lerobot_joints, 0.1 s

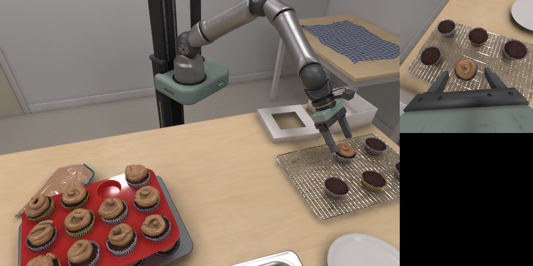R joints -24 51 -46 82 73 32 129, 786 -38 81, 64 -1 -77, -2 -100 0, 86. Torso joints 518. Base. Camera 964 -832 689, -55 54 -64, 70 71 -1
{"j1.pos": -24.5, "j2.pos": 51.3, "j3.pos": -46.5, "j4.pos": 81.6, "j5.pos": 72.9, "j6.pos": 31.9, "j7.pos": 128.8, "grip.pos": 78, "t1.pos": 517.6, "forward.pos": 0.0, "left.pos": 0.0, "turn_left.pos": 0.0}

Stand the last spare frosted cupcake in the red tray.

{"j1.pos": -22.7, "j2.pos": 54.6, "j3.pos": -45.1, "j4.pos": 78.0, "j5.pos": 73.8, "j6.pos": 31.4, "j7.pos": 129.3, "grip.pos": 78, "t1.pos": 517.7, "forward.pos": 0.0, "left.pos": 0.0, "turn_left.pos": 0.0}
